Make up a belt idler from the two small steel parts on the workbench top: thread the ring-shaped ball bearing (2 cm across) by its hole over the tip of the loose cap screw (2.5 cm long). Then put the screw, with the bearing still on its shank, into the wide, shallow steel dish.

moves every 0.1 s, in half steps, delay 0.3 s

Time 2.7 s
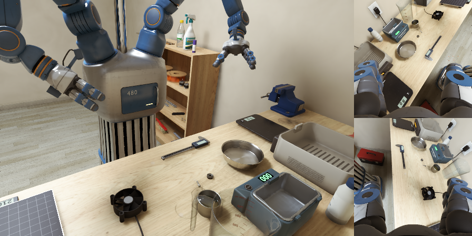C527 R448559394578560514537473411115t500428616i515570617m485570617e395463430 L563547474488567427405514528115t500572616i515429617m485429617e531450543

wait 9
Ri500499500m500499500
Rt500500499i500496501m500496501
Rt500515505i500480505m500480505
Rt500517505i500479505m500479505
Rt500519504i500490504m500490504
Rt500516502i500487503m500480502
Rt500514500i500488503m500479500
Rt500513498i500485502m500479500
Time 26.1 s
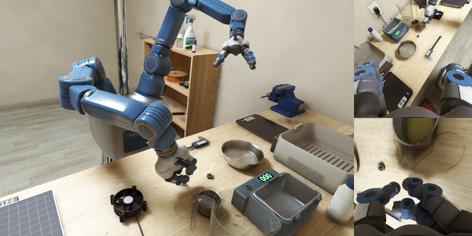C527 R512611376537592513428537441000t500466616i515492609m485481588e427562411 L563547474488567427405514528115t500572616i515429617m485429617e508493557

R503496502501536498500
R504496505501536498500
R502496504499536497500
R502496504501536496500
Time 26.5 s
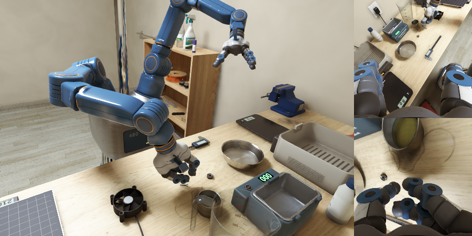C527 R513611377541591503417539460000t500466616i515492609m485481588e422560411 L563547474488567427405514528115t500572616i515429617m485429617e508493557

R502496504501534496500
R503496502501534498500
R505498503501536498500
R505496503501536496500
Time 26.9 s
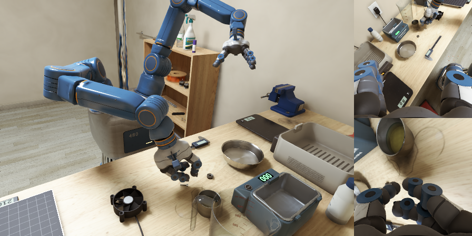C527 R513610377543590492410541484000t500466616i515492609m485481588e419556411 L563547474488567427405514528115t500572616i515429617m485429617e507493557

R502496504501536496500
R502496504499536497500
R504496505501536498500
R502496504501536498500e513486506
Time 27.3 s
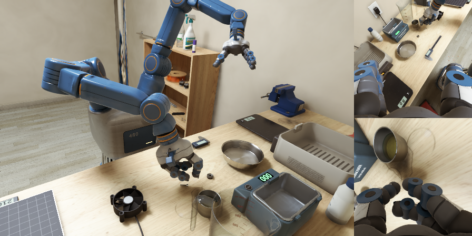C527 R514609378541589482410543508000t500466616i515492609m485481588e419551412 L563547474488567427405514528115t500572616i515429617m485429617e507493557

R503498502499536497500
R503498502501536496500
R504496505501536496500
R502496504501536498500
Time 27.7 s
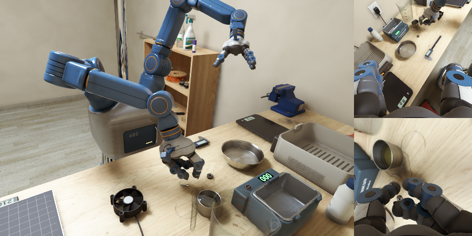C527 R515609379536589471416545532000t500466616i515492609m485481588e421547414 L563547474488567427405514528115t500572616i515429617m485429617e507493557

R505496503501536498500
R505496503499536497500
R504496505499536497500
R502496504501536498500
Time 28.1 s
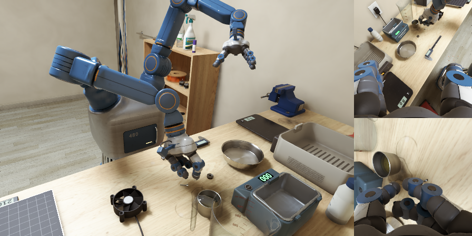C527 R516608379529588463429546553000t500466616i515492609m485481588e425544415 L563547474488567427405514528115t500572616i515429617m485429617e507493557

R503498502502536497500
R505498503501536496500
R505496503499536497500
R502496504499536497500
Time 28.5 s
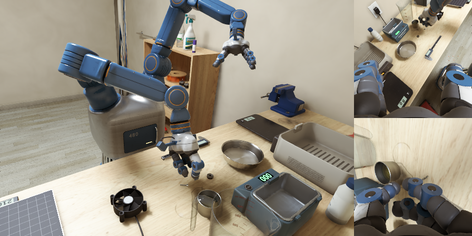C527 R517608380519588456450547572000t500466616i515492609m485481588e433542418 L563547474488567427405514528115t500572616i515429617m485429617e507493557

R502496504501534498500
R505498503501534498500
R505498503499536497500
R503496502499536497500
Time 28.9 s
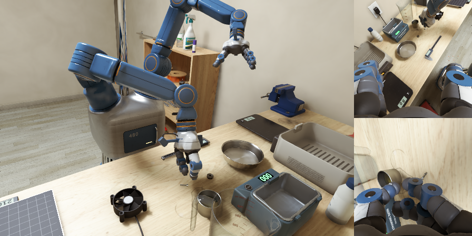C527 R518607381508587452472548583000t500466616i515492609m485481588e439542420 L563547474488567427405514528115t500572616i515429617m485429617e507493557

R503496502499536497500e530516509
R505498503499536497500
R505496503502536497500
R503496502502534497500
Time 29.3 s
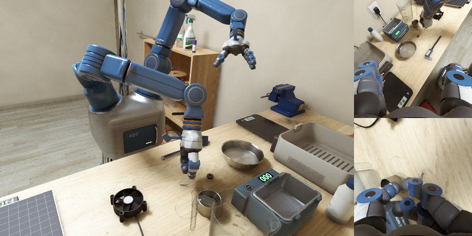C527 R519606381498587451494548587000t500466616i515492609m485481588e444543422 L563547474488567427405514528115t500572616i515429617m485429617e507493557

R502498504499534497500
R503496502499536497500
R505496503499536497500
R503496502499536497500
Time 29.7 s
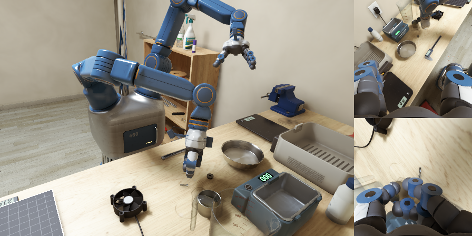C527 R520606382488588454518547586000t500466616i515492609m485481588e451546425 L563547474488567427405514528115t500572616i515429617m485429617e508493557

R502498504501532498500
R502498504501520498500
hold
hold
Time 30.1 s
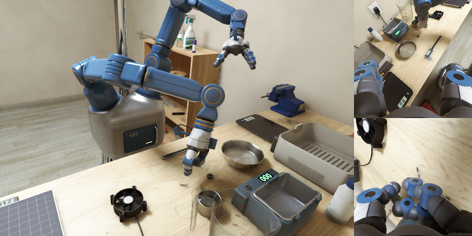C527 R521605382478588459542547578000t500466616i515492609m485481588e459550429 L563547474488567427405514528115t500572616i515429617m485429617e508493557

hold
hold
hold
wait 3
R503518499500506500500
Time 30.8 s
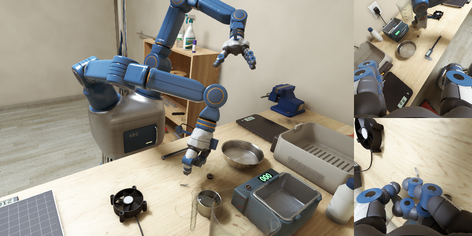C527 R521605383476589461546546575000t500466616i515492609m485481588e462552431 L563547474488567427405514528115t500572616i515429617m485429617e508493557

R507538500499512502500
R510546500499514502500
R508544498498512499500
R504540501
R502536501
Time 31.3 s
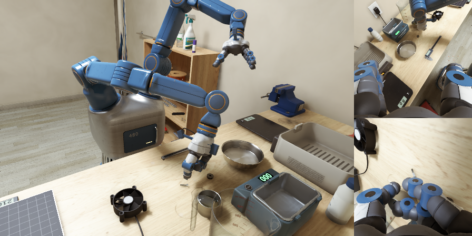C527 R522612382472588462551547572000t500466616i515492609m485481588e466558433 L563547474488567427405514528115t500572616i515429617m485429617e508493557

R500526500
R500514500
R499506502
hold
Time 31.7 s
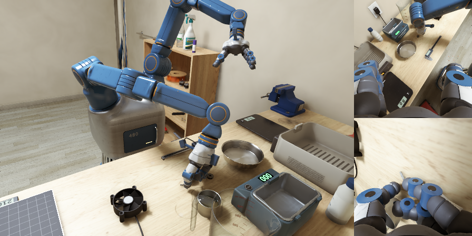C527 R523619382472588463554547570000t500466616i515492609m485481588e468562434 L563547474488567427405514528115t500572616i515429617m485429617e508493557

Ri501499500
hold
R498500499
R498498496i501501500
R496498495i501502501
Ri500502501
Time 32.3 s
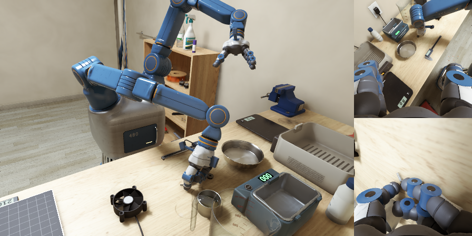C527 R523621383472588463554547570000t500466616i515491608m485481588e468563434 L563547474488567427405514528115t500572616i515429617m485429617e508493557

R498498499i499501501
Ri498501501
Ri498501501
Ri498501501
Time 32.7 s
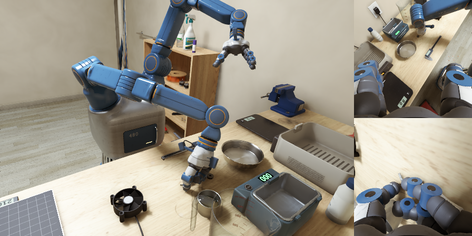C527 R522621382472588463554547570000t500466616i516491608m485481588e467563434 L563547474488567427405514528115t500572616i515429617m485429617e508493557

hold
Rt500503500
Rt500502501i501500501
Rt500502501i502500500
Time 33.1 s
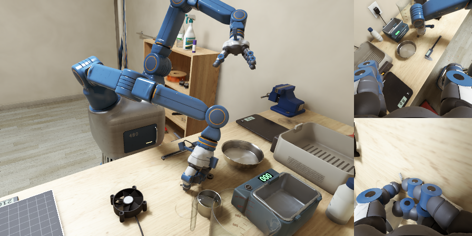C527 R522620382472588463554547570000t500466616i514492608m485481588e467563434 L563547474488567427405514528115t500572616i515429617m485429617e508493557

Rt500502501i503500500
Rt500502501i503501500
Rt500502501i501500500
Rt500502501i499500500
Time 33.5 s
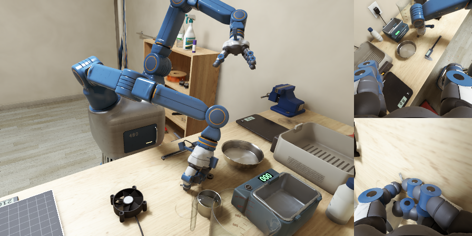C527 R522620382472588462554547570000t500468616i515492609m485481588e467563434 L563547474488567427405514528115t500572616i515429617m485429617e508493557

Rt500503500i498501500
Rt500503500
Rt500504499
Rt500504500i499500500
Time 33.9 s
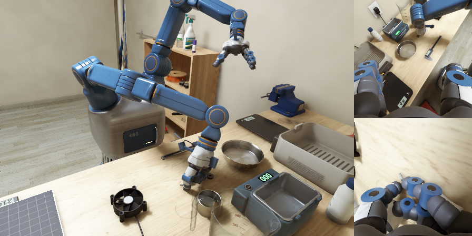C527 R522620382472588462554547570000t500469617i516492608m485481588e467563434 L563547474488567427405514528115t500572616i515429617m485429617e508493557

Ri499498499
Ri498498499
Rt500504499
Rt500505498
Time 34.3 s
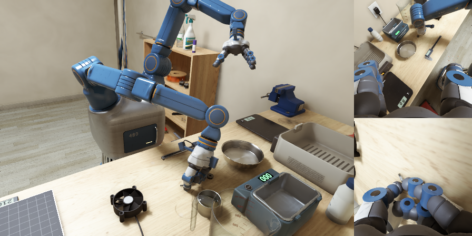C527 R522620382472588462553547570000t500472617i516492608m485481588e467563434 L563547474488567427405514528115t500572616i515429617m485429617e508493557

Rt500506498i498498499
hold
R500500500
R500498500i500501501
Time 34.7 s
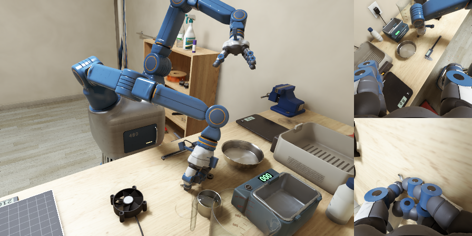C527 R522620382472588462553547570000t500473618i515492609m485481588e467563434 L563547474488567427405514528115t500572616i515429617m485429617e508493557

R500496500t500505498i500502501
R500494500
R500490500t500505498i499502501
R498486499
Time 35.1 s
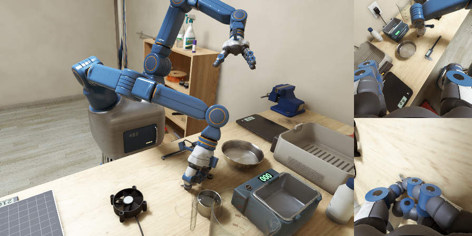C527 R522620382472588462553547570000t500475617i515493610m485481588e467563434 L563547474488567427405514528115t500572616i515429617m485429617e508493557

R498482499i498498498
R499480502
R501478503
R500482500
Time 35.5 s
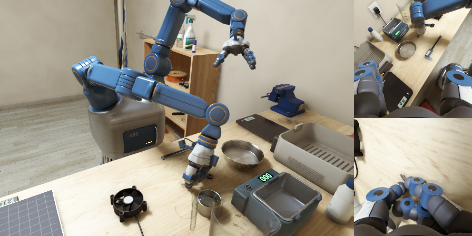C527 R522618382472588462553547570000t500478616i515496612m484481588e467562434 L563547474488567427405514528115t500572616i515429617m485429617e508493557

R498486499
R500490500
hold
hold
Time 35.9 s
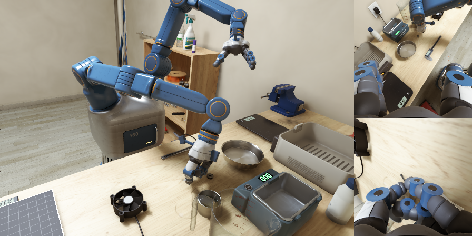C527 R522614382472588462554547570000t500478616i515495612m484481588e467560434 L563547474488567427405514528115t500572616i515429617m485429617e508493557

R509492504499502487500
R516484508499504473500
R518478510501504467500
R519480511502502465500
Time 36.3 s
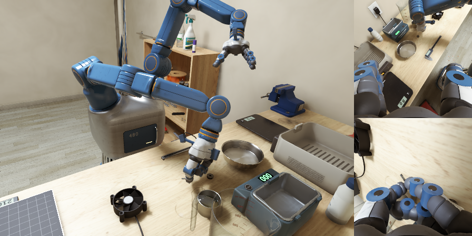C527 R522613382472588463554547570000t500478616i515496612m484481588e467559434 L563547474488567427405514528115t500572616i515429617m485429617e508493557

R519482511502502465500
R519484511502504465500
R518484510502504465500
R517486511501504467500
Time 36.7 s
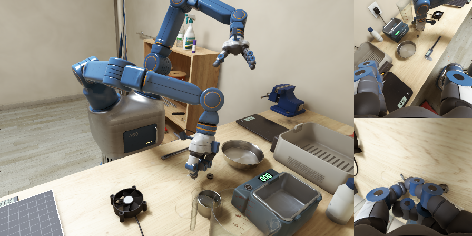C527 R527609384495593463566531569000t500478616i515496612m484481588e455550426 L563547474488567427405514528115t500572616i515429617m485429617e508493557

R517488511499504466500
R517490511499502466500
R517492511501502467500
R517494511502504465500
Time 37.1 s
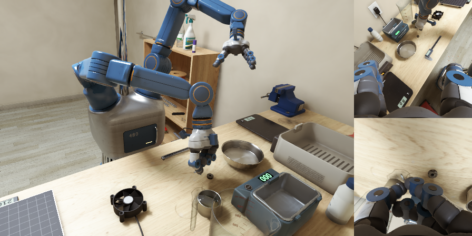C527 R530606386514592464573515567000t500478616i515496612m484481588e447547423 L563547474488567427405514528115t500572616i515429617m485429617e508493557

R515496510502504465500
R513498509499502466500
R512502511499502466500e467510485
R514506512501502467500e468522483
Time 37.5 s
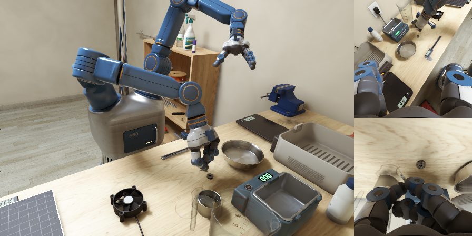C527 R534604388539584463576493565000t500478616i515496612m484481588e437544418 L563547474488567427405514528115t500572616i515429617m485429617e508493557

R516508516503502468500e463572470
R513506513501502470500e460624463
R504500501500504478500e473602476
hold
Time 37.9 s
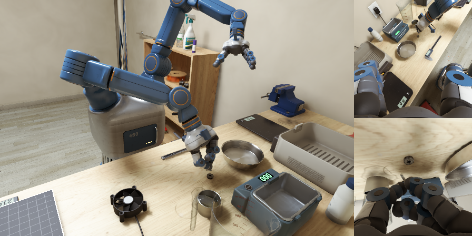C527 R537605390556573462574476563000t500478616i515496612m484481588e431547416 L563547474488567427405514528115t500572616i515429617m485429617e508493557

hold
hold
hold
hold
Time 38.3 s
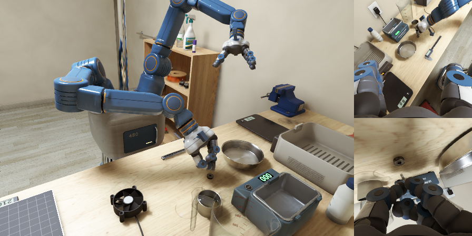C527 R538605392566565462570465562000t500478616i515496612m484481588e425564411 L563547474488567427405514528115t500572616i515429617m485429617e508493557

hold
hold
hold
R501510503
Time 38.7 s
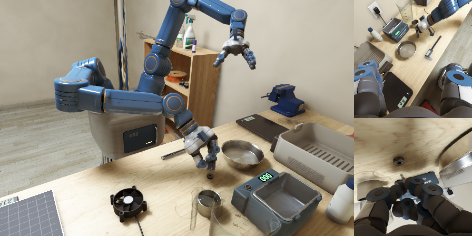C527 R539605392566565462570465562000t500478616i515496612m484481588e425564411 L563547474488567427405514528115t500572616i515429617m485429617e507493557

R500520507e498520499
R500524507e501528498
R499520504e498526499
R501512503e498524499
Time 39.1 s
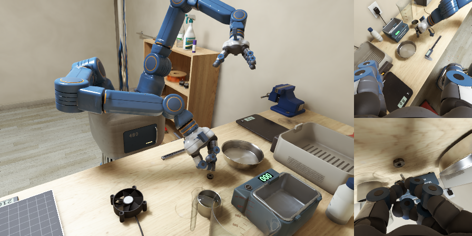C527 R539608392566565462570465562000t500478616i515496612m484481588e426566411 L563547474488567427405514528115t500572616i515429617m485429617e507494557

R501510503e500526500
R504502498e502520501
R503504495e502520501
R503502492498500499500t500501500i500496497e502520501
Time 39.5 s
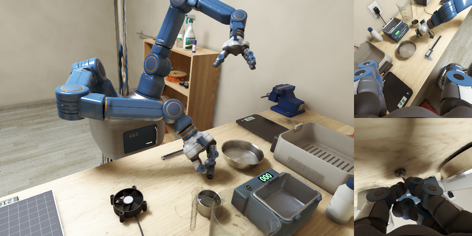C527 R539611393566565462570465562000t500478616i515496612m484481588e426571411 L563547474488567427405514528115t500572616i515429617m485429617e507494557

R502504494e502522501
R502500497t500502500i501496497e502516501
R500504500t500502500e502516501
R497506501i500496497e499522502
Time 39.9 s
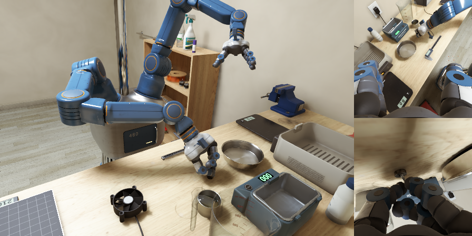C527 R539612392566564461570465562000t500478616i515495611m484481588e426575411 L563547474488567427405514528115t500572616i515429617m485429617e508493557

R497506501t500503500i498496497e499520502
Rt500504499i497496497e502512501
hold
Rt500501499i499499499
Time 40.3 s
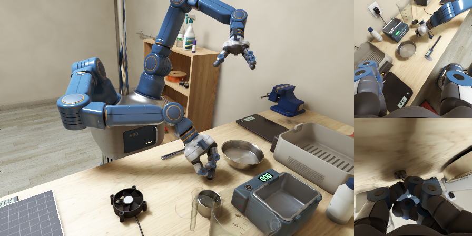C527 R539613391566564461570465562000t500478617i516494611m484481588e426580411 L563547474488567427405514528115t500572616i515429617m485429617e507493557

Ri499500500
Ri498501500
Rt500501499
Rt500502499i497500500
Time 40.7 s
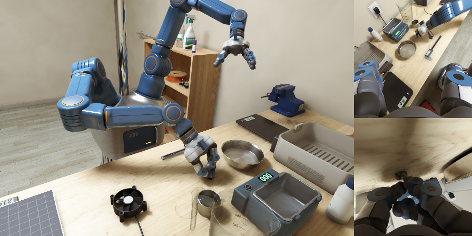C527 R539613391566564461570465562000t500478617i516494611m484481589e426581411 L563547474488567427405514528115t500572616i515429617m485429617e507494557

Rt500503498i498497498
Rt500504498i499496497
Rt500514491i501504498m501508510
Rt500509491i502522495m501528522
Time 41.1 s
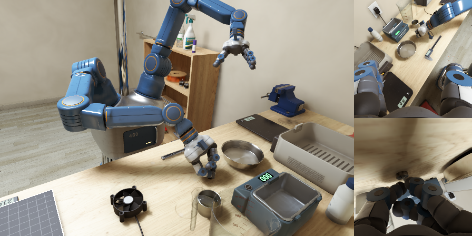C527 R539613391566564461570465562000t500478616i514496612m484481588e426581411 L563547474488567427405514528115t500572616i515429617m485429617e507494557

Rt500503490i501531491m501534520
Rt500493492i500535492m501540519
Rt500486494i499533495m502535512
Rt500487500i499516503m501522505
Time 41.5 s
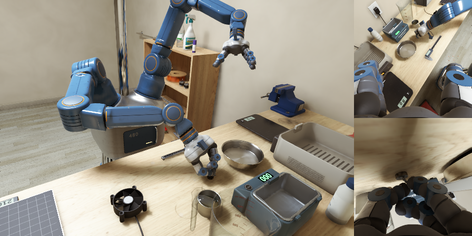C527 R539613391566564461570465562000t500485611i516503610m483488594e426581411 L563547474488567427405514528115t500572616i515429617m485429617e507494557

Rt500491502i499503504m500514501
Rt500495503i500496504m500508500
hold
Ri500497501
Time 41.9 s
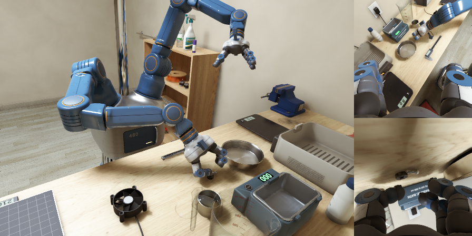C527 R539613391566564461570465562032t500474605i515534606m485523609e426581411 L563547474488567427405514528115t500572616i515429617m485429617e507494557

Ri500498501
hold
R497496501
R492482504e493508500
R487466508e488510499
